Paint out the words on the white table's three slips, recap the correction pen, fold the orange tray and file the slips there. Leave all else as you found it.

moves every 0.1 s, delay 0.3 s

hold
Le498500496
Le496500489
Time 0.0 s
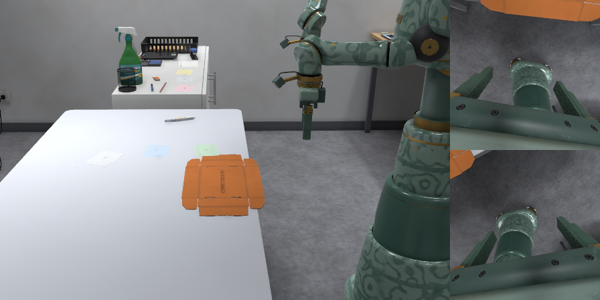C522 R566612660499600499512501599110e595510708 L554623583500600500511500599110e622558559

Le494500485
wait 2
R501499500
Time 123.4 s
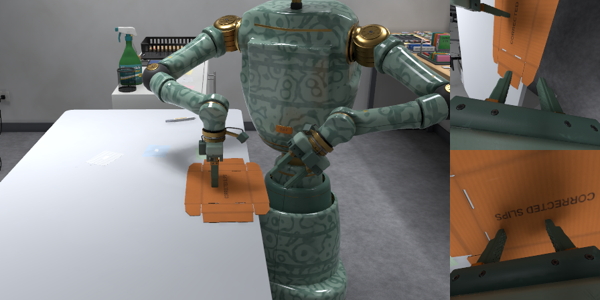C522 R492665589500600499503499400069e447601643 L534648556429571498571571501046e644597566

hold
L500500500
hold
hold
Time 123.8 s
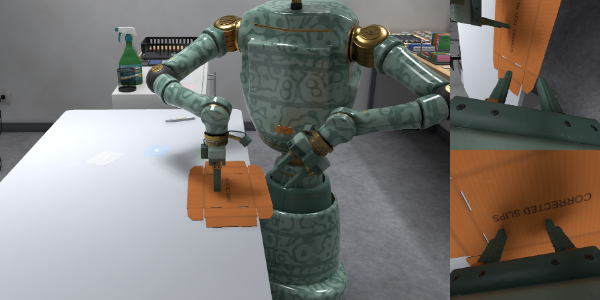C522 R493665584500600499503499400071e448601641 L534648556429571498571571501046e644597566

R501503501
R501504500
R501505495
R502505489
R503505485
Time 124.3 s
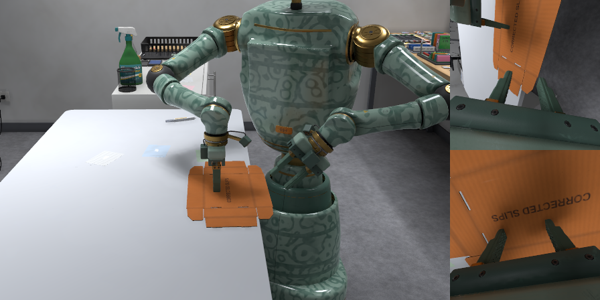C522 R493665584500600499503499400071e448601641 L534648556429570498570571501046e644597566

R503505485
R503505486
R503505486
R502505491
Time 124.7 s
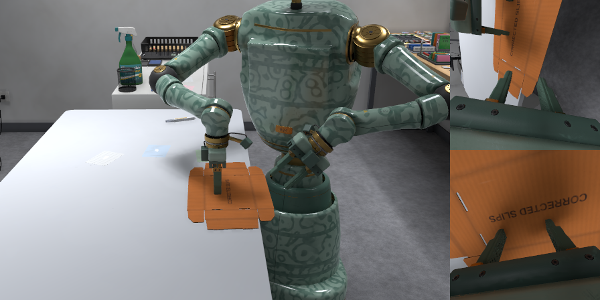C522 R493665579500600499503499400070e452601637 L534648556429571498570571501046e644597566

hold
hold
hold
hold
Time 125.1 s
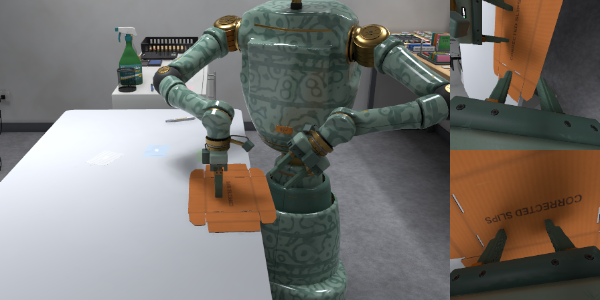C522 R494665575500600499503499400070e454601635 L534648556429570498570571501046e644597566

R500506500
hold
R500507500
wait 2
L495516512500498500500
L491531522500495500500
L491535518
L493532508
L488523501
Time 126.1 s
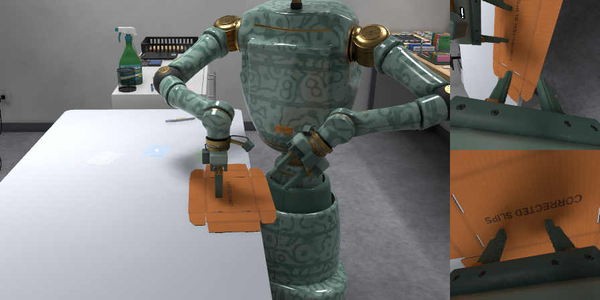C522 R494665575500600499503499400070e454601635 L533653560429571497571571503046e642602568

L482511499
L484496498
L488485498500499500500
L490480498
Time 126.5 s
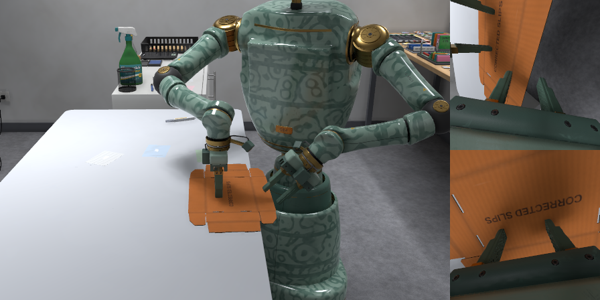C522 R494665575500600499503499400070e454601635 L528664563429570495570571504046e636609568

L488479499
L484481499
L481485499
L478491498
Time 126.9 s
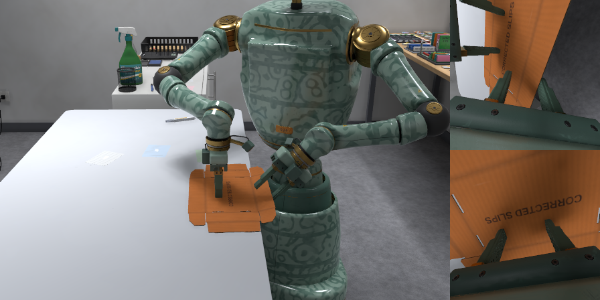C522 R494665575499600499503499400070e454601635 L523659563430571495571571505047e633608566

L476496498
L478503498
L483506498500500500497
L498502499500500499500
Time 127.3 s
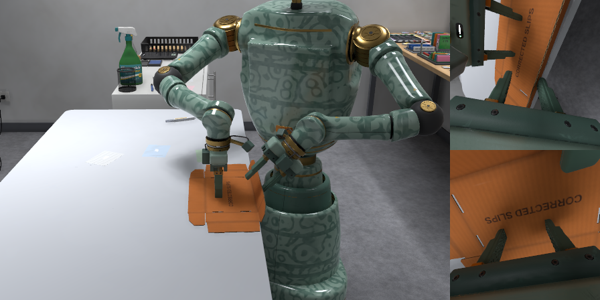C522 R494665575499600499503499400070e454601635 L515653562430571495571571505046e625608564

L511497500500500498496
L516500501501500493500
L514506501501500489495
L511509500501500486500
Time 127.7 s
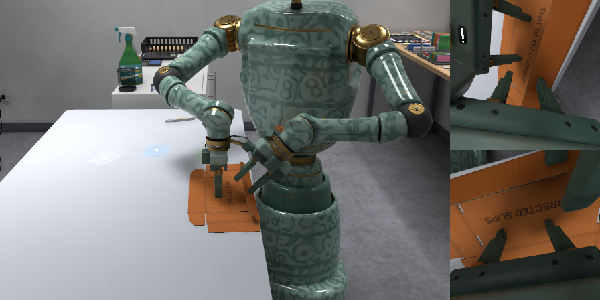C522 R494665575500600499503499400070e454601635 L511654562430572495571570505043e621608563

L510511500501500484495
L511512500502500484500
L510510501502500485500
L507506500501500490500
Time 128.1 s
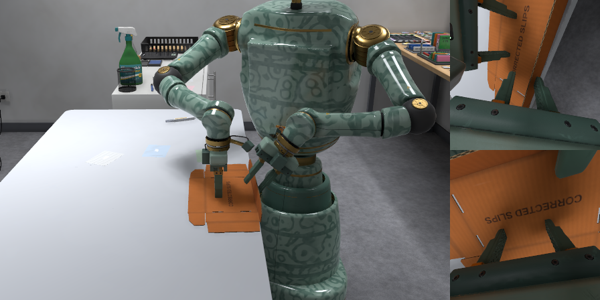C522 R494665575500600499503499400070e454601635 L518656562444583496583556505030e619604561

L502502500
hold
hold
hold
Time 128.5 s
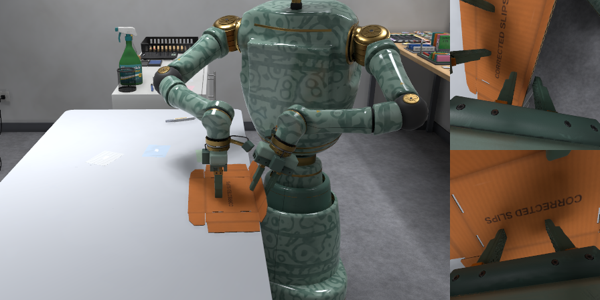C522 R494665575500600499503499400070e454601635 L521660563459591497591541506030e615601559

hold
L499501499
hold
L499501499
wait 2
R501488500 L500500500500500500485
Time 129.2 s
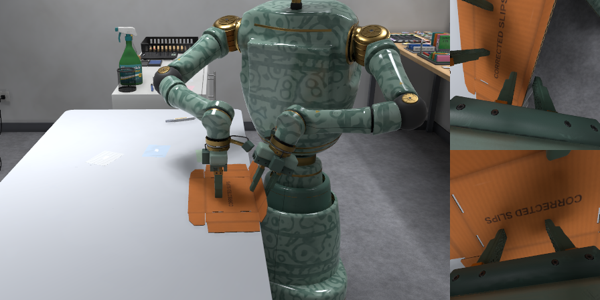C522 R494665575500600499503499400070e454601635 L521660562459591497591541506030e615601559

R501469500 L500500499500500500470
R500456500
R500457501 L500499500
R500473501
hold
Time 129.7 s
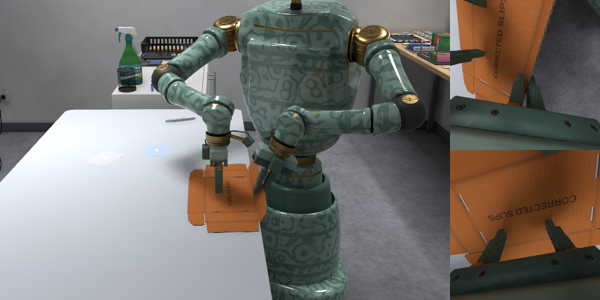C522 R494656574500600499503499400071e452594634 L521660562459591497591541506002e615601559

hold
L500500501
hold
hold
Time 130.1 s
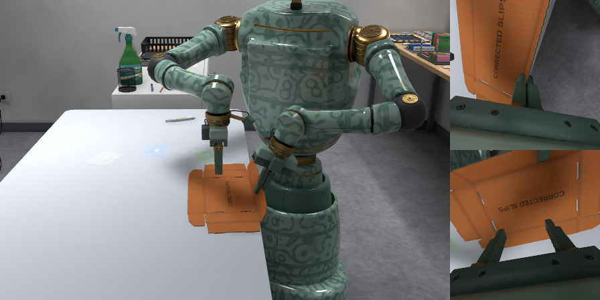C522 R494647575500600499503499400071e451590633 L521660562459591497591541506001e615601559

hold
L501499502
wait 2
L500500500
hold
R501495500 L501496500500500504500
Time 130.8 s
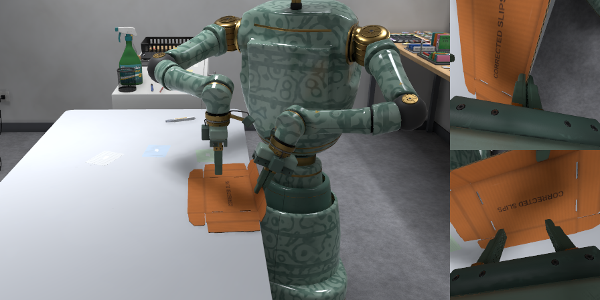C522 R494647575500600499503499400071e451590633 L521660562459591497591541506001e615601559

R501488500 L502489501499500512500
R500484500 L502485501499500517500
R499484501500499499500 L502485501499501518500
R496486501498497499495 L501486499499502515500
R494489502496495498500 L500488498499502512500
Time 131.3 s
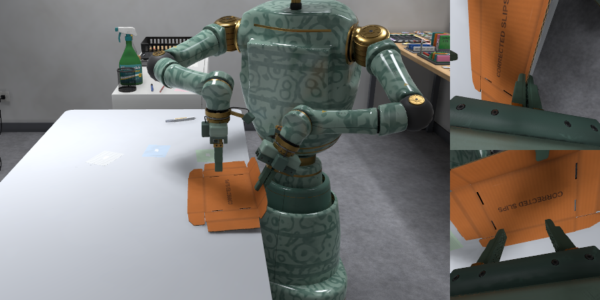C522 R494643575500600499504499400071e450587633 L522656562446584496584554506001e623603561

R492493503495492496493 L498492497499503509500
R489497503494489495500 L496495496500505506500
R486500503492488495493 L494498495500506503500
R485502504491487494500 L494499494500506501500
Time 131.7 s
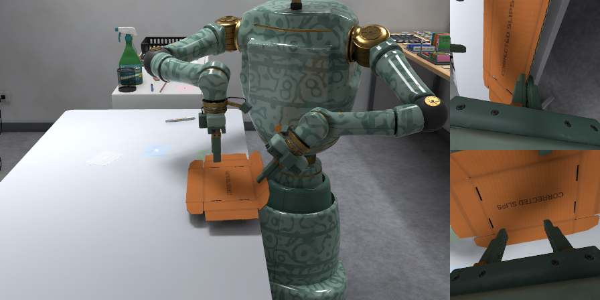C522 R492638575504600494511494401059e446586637 L521651561431572497572569502001e631604564

R484502505491485493492 L494499494500506500500
R484502505491485493500 L493499494500507500500
R485503505491486493493 L493500494500507500500
R485503505491485493500 L494500494500506500500
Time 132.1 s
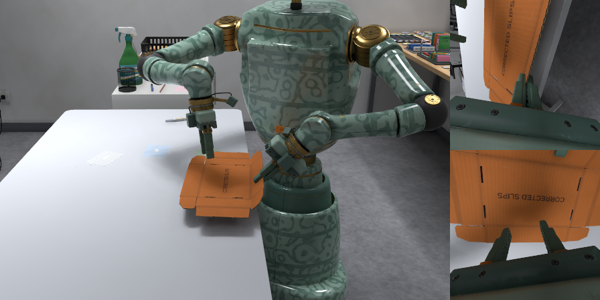C522 R485638577515598483530480407044e439593648 L519651559429571504571571496001e629602562

R484502506490485494492 L494499494500506500500
R484501506490486494500 L494499493500507500500
R485501506490485493493 L494499493500507500500
R485502505491485493500 L494500494500506500500
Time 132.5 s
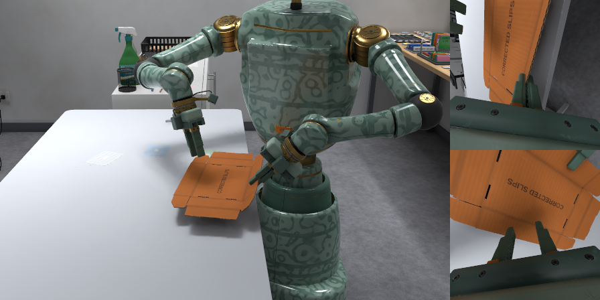C522 R478640579529592475547463420029e435599660 L516651556430571511570571488001e625601561

R485502506491485494492 L494500494500506500500
R485501506490485494500 L494500493500507500500
R484501506490486493494 L494499493500507500500
R485502506491486493500 L494499494500506500500
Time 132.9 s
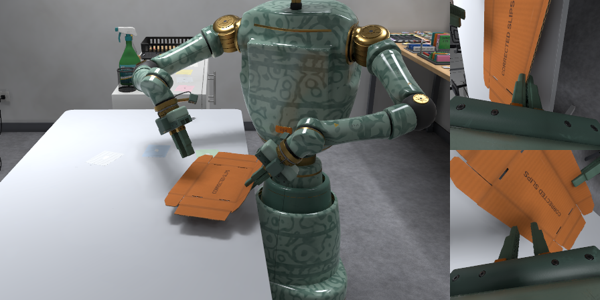C522 R472640582544585470559448438014e433603669 L513651553432571518568571481001e620602560

R486504507491486494493 L494499494500506500500
R487507507491486495500 L495500494500506501500
R491517504493490496500 L496499496500504501500
R497532501496494497500 L498499498500502500500
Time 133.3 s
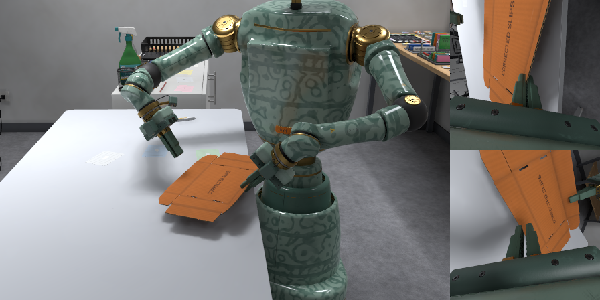C522 R465642584558576470564435460000e434606673 L510651550434571526566571475001e614603560

R505540499
R511537497 L500500500
R519526493
R527513489
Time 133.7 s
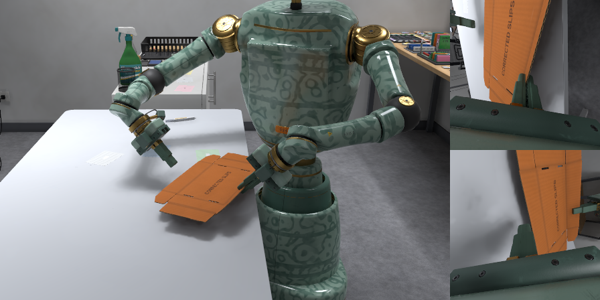C522 R463654585565570472564429471000e437613673 L509651549435570528565571472001e611603560

R523504490 L500504500499500498500e497497499
R512500496 L500514501498501495500e493497499
L499520501497500494500
L498522502497500493500
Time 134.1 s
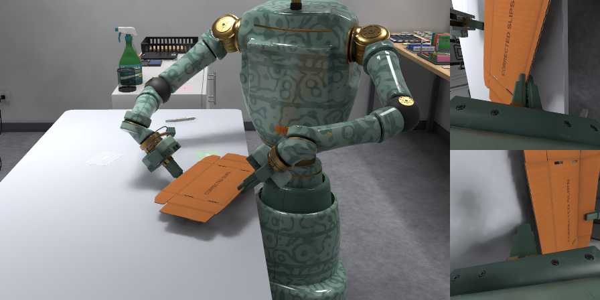C522 R472661581565571472565429471000e442618669 L509652549436571528565570471001e611603559

L499518501498500494500
hold
hold
L501499500499500500500
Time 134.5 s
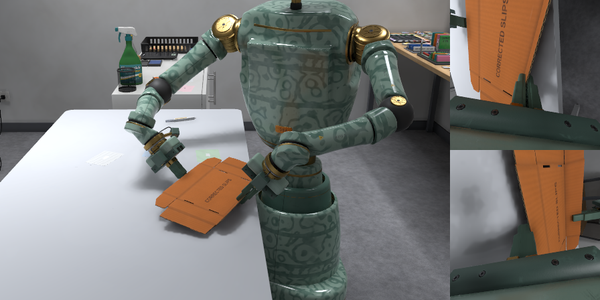C522 R473661581565571471565429471000e442618669 L508660549443578526571563468001e607603560

R500500500
hold
L500500501500500500525
L500500501500500499500
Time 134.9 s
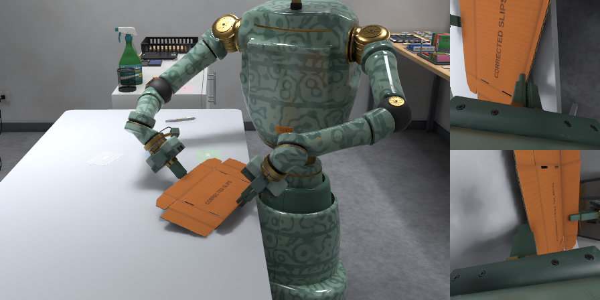C522 R473661581565571471565429471000e442618669 L508661549443579525572562468001e606603560

L499500502499500496537
L497501503496500491500
L497504504494500486513
L495503506493500484500
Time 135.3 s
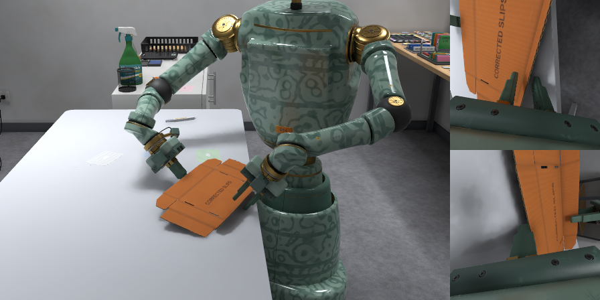C522 R473661581565571471565429471000e442618669 L508660549445580524573560467041e605602559

L497505505493500483514
L496504506493500483500
L498504506493500483514
L496502506493500484500
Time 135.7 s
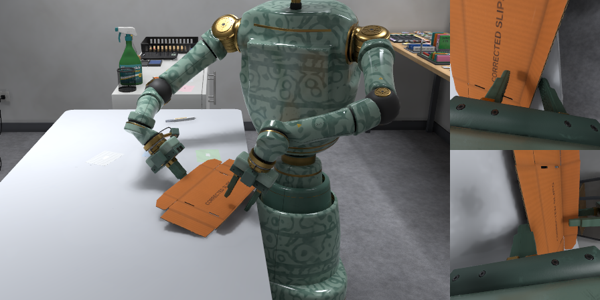C522 R473662581565571471565429471000e442618669 L505661551464592515584539462065e594596558

L495501505493500484511e464486509
L495500504494500485500
L497502503495500489500
L499508502
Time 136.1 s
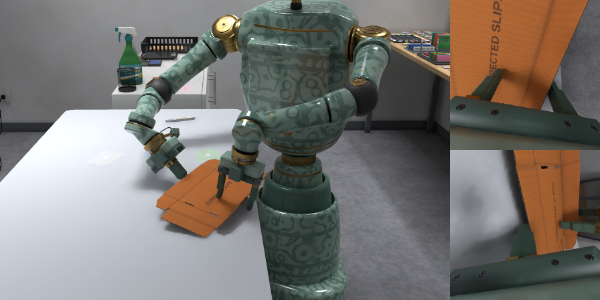C522 R473662581565571471565429471000e442618669 L504663553489599505591512460090e579590561

L500510502
L501508501500500499500
hold
hold
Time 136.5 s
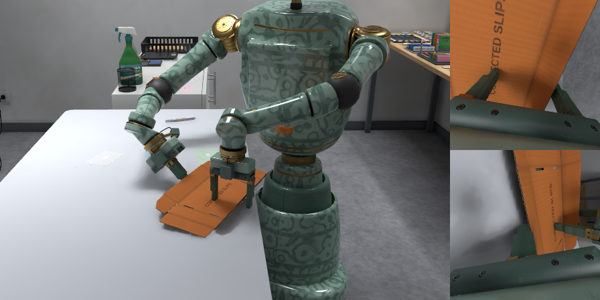C522 R473662581565571472565430471000e442618669 L503664553498600500591502460090e573589564

L501504501
L501505501
L501506501
L501507501
L501507501
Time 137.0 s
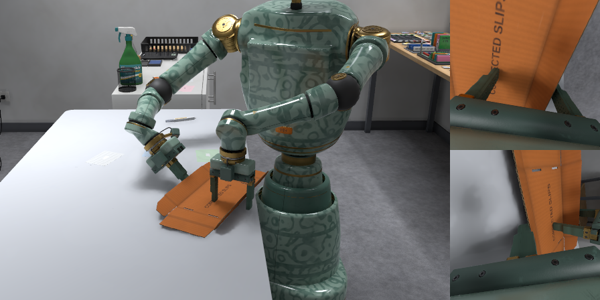C522 R473662581565571472565429471000e442618669 L503664553498600501591502460090e573590564

hold
L501506501
hold
hold
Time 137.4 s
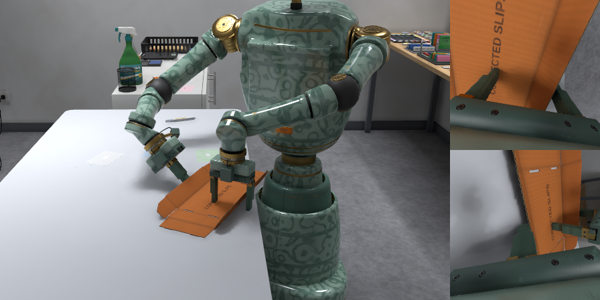C522 R473662581564571471565430471000e442618669 L503665553498600501591502460090e572590564

R506491497 L501507501
R513485493 L501508501
R518486491
R520491490
R522497490
